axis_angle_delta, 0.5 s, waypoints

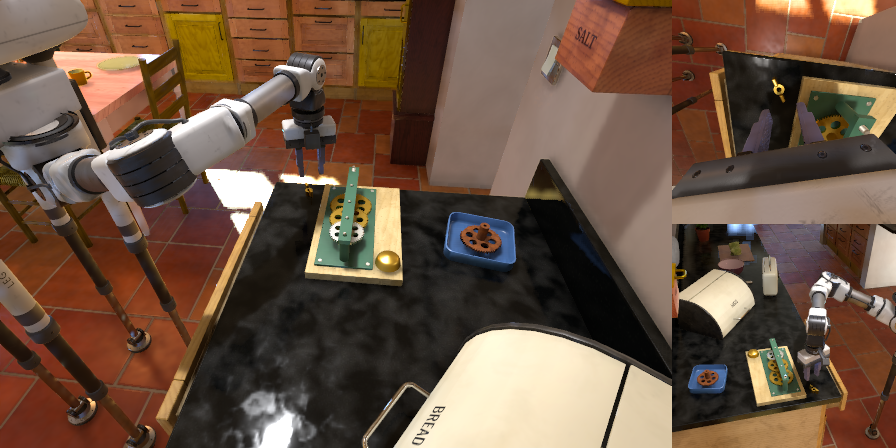R 659 265 82, 0 0 -100, 85 52 0, 36. Base. Camera 943 -419 546, -23 72 -65, 95 31 0

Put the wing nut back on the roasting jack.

position: -1.2 0.9 -5.0; rotation: 0.02 -0.02 1.00 2.2
base: 0.0 0.0 0.0
